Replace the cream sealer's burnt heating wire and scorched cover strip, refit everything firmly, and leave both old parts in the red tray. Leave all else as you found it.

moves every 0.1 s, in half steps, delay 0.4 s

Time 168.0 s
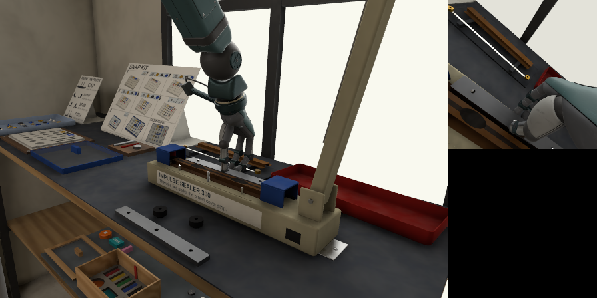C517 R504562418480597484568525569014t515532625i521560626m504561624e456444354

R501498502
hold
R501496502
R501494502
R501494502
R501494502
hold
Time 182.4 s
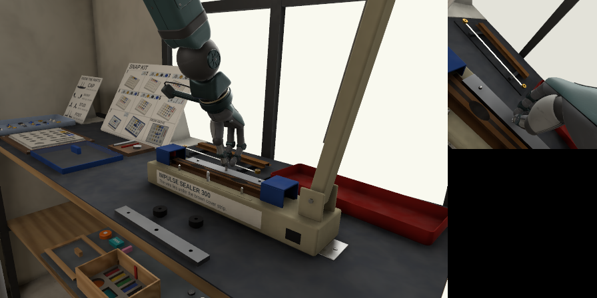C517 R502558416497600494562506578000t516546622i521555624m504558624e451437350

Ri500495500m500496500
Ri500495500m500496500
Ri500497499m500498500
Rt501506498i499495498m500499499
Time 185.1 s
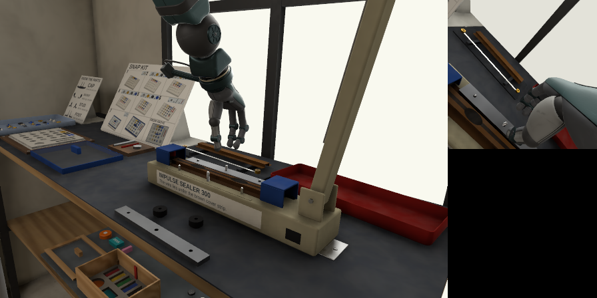C517 R502548416497600494562507578034t515523624i521571626m504571625e448432346

R514518510485516521500t500503500i500497500m500499500
R514532510485514521500t500508498i500495498m500497499
R509536506490510514500t500501500i500499500m500499500
R504530502t500506499i500495499m500497499
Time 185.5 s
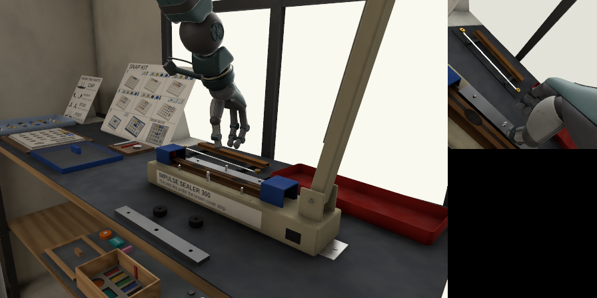C517 R502548417492599491564512576032t515523624i521570626m504571625e449432346

R499518498t500499500i500501500m500500501
R499506498t500505499i500497499m500498500
Rt499495501i500504501m500500501
Ri500503501
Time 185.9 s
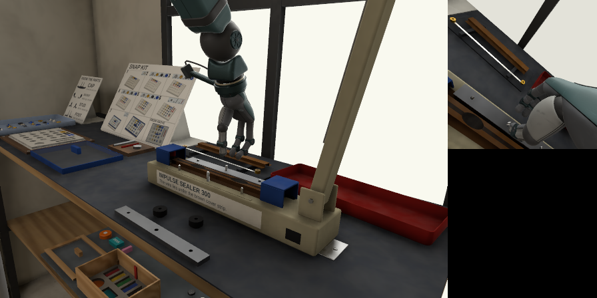C517 R504554418479596484568526569022t516529623i521565625m504568625e453440351

R500502500
R500510500
R500518500
R501522502
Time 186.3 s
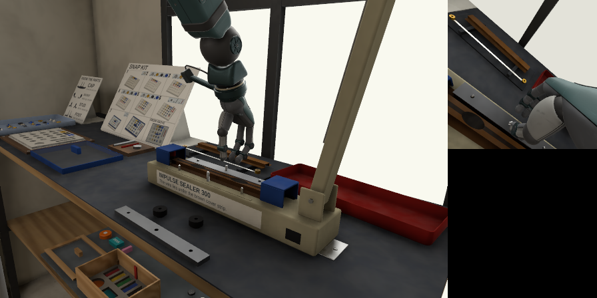C517 R504556418479597484568526569021t515530623i521565625m504567625e454441352

R501520502
R500518500
R500514500
R500512500
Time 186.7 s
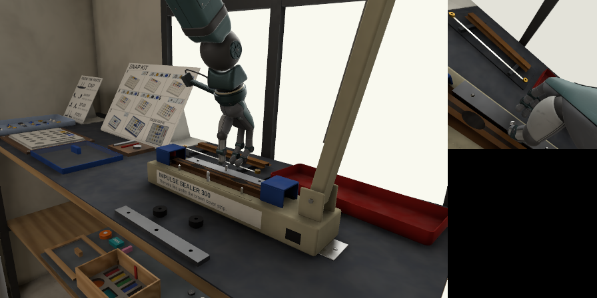C517 R504558418479596484568526569026t515526624i521567625m504568626e455442353

R500512500
hold
Rt501500500
hold
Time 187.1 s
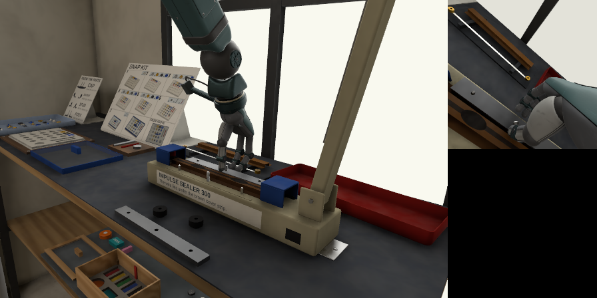C517 R504562418479597484568526569026t515526624i521567625m504568626e456444354

hold
R497504495
R493504493t501501501
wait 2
R500506500t500498501
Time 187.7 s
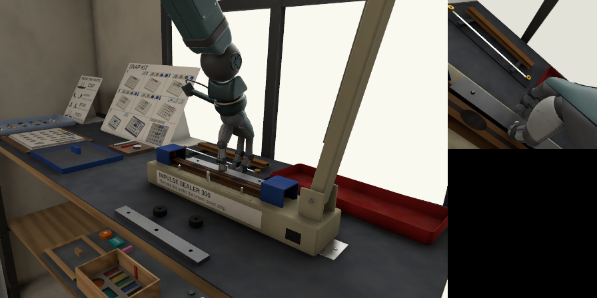C517 R504563418479597484568526569027t515526624i521567625m504568626e456445354

R503506505t500497500m500499499
R502504503t500497500
R500500500
hold
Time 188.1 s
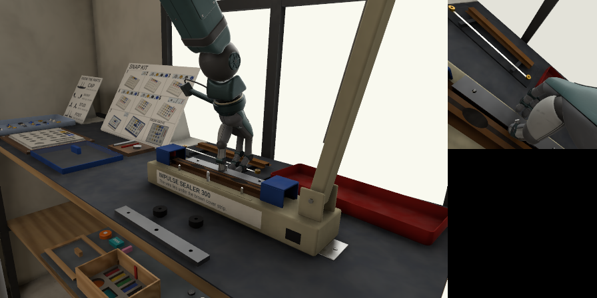C517 R503562418479597484568526569024t515529624i521567625m504568626e456444354

hold
hold
Rt501505500i500496500m500496500
Rt500505500
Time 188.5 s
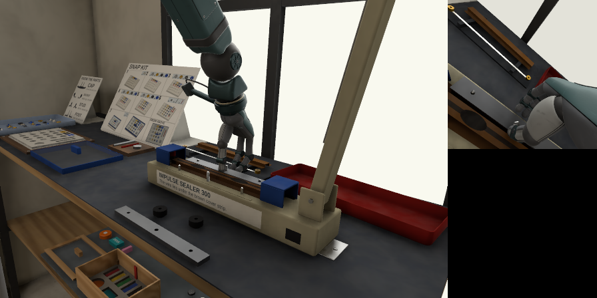C517 R504562418479596484568526569026t515526624i521567625m504567625e456445354

Rt500505500i500496500m500496500
Rt500505500i500496500m500501500
Rt500506500i500496500
Rt500506500i500495500m500501500
Rt500507499i500495500
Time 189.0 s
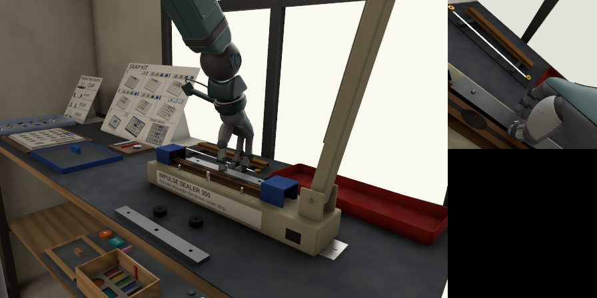C517 R504562418479597484568526569023t515527624i521565625m504565625e456444354

Rt500509499i499500500
Rt500507499i500501499
Rt501508498i500495499m500499500
Rt501512496i500491498m500497499
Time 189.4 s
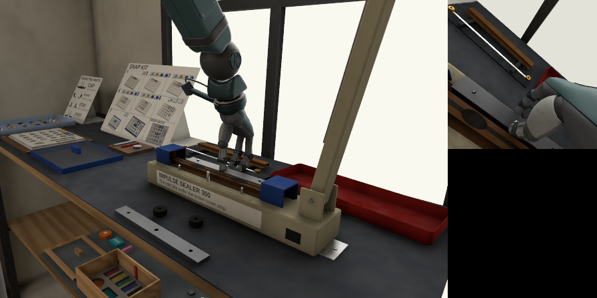C517 R504562418479597484568526569018t515530625i521560626m504565625e456444354

Rt501515495i499489497m500496499
hold
hold
R500502500
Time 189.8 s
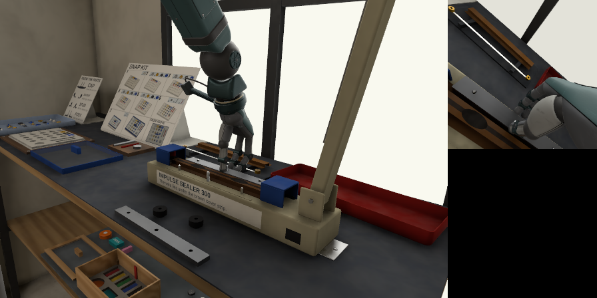C517 R504562418479597484568526569016t515532625i521560626m504565625e456444354

R500500500
R500496500
R500494500
hold
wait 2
